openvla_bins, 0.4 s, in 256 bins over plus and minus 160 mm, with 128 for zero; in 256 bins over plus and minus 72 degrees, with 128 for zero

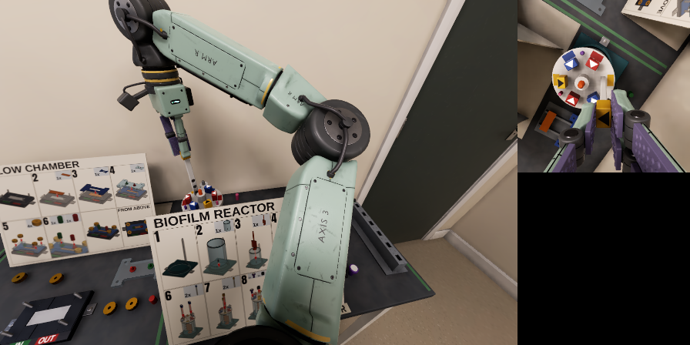R -190 -60 438, 0 80 60, -66 -45 60, 13. Base. Camera 542, 0 -80 -60

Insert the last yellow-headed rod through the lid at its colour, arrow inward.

128 161 152 128 128 128 1 128 128 128
